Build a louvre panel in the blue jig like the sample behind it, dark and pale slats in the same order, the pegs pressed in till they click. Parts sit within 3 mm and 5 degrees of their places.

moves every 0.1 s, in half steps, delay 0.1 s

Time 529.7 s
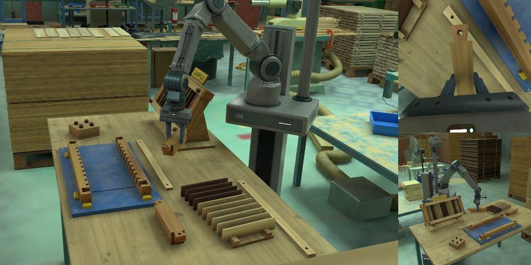C520 R482658651500600500405500530039e512536705

R422480487501540502500e482522495
R422480491501538502500
R422480496500538500500
R420480501498540501500
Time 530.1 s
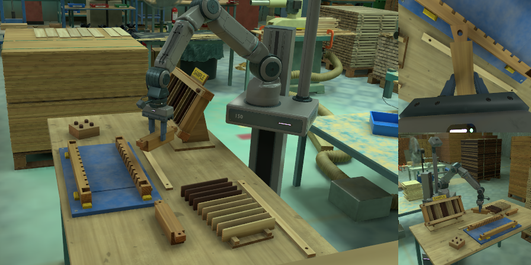C520 R466654648500600500417500556039e507542704

R419482512499540503500
R421482525501538502500
R420480541500538500500
R422480558500536500500
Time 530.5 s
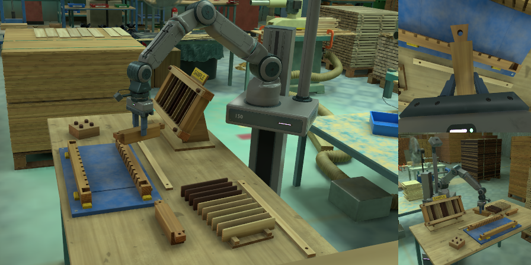C520 R449650651500600500436500577039e504547704

R432484580500532500500
R443488594500526500500
R459490604500518500500
R470492608500512500500e493484563
